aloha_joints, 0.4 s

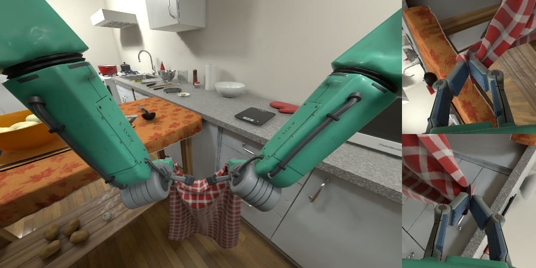R joints 133 3 38 132 -139 -65 57, 489 -110 896, 82 0 -57, 57 -1 82, 3. L joints 141 -10 30 132 -141 -54 71, 489 111 896, 82 0 -57, -57 0 -82, 3. Torso joints 228. Base. Head 0 31. Camera 133 0 1254, 85 0 -53, 0 -100 0
[2.468, -0.167, 0.529, 2.305, -2.454, -0.937, 1.244, 0.03, 2.313, 0.050, 0.670, 2.300, -2.419, -1.128, 0.995, 0.03, 0.228, 0.000, 0.000, 0.000, 0.000, 0.550]

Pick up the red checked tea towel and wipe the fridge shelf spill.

[2.468, -0.165, 0.525, 2.302, -2.457, -0.934, 1.242, 0.00, 2.314, 0.049, 0.670, 2.297, -2.416, -1.125, 0.992, 0.00, 0.228, 0.000, 0.000, 0.000, 0.000, 0.549]
